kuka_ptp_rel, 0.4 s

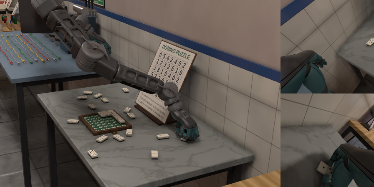R joints 38 42 -49 49 28 -47 63, 605 -544 1, -5 2 -100, 69 -72 -5, 12, tips 18 27 106, 18 64 107, 6 44 73, -10 40 65. L joints -58 42 24 144 26 -53 26, 295 352 155, 0 0 -100, -100 0 0, 96, tips 15 12 123, 21 -106 124, 4 -106 125, -13 -107 122. Torso joints 425. Camera 166 -2021 755, 15 93 -34, 99 -15 2

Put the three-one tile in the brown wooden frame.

R: PTP_REL {A1 -0.95, A2 2.66, A3 0.59, A4 5.12, A5 0.76, A6 -2.17, A7 -0.23}
R: GRIP(0.0)
R: SET_thumb({thumb_x 0.1, thumb_y 4.5, thumb_z -1.0})
R: SET_index({index_x 0.4, index_y -3.1, index_z -0.1})
R: SET_middle({middle_x 0.0, middle_y 0.1, middle_z -2.4})
R: SET_ring({ring_x 0.0, ring_y 0.1, ring_z -2.3})
L: PTP_REL {A1 0.00, A2 -0.03, A3 -0.08, A4 0.02, A5 -0.08, A6 0.01, A7 0.02}
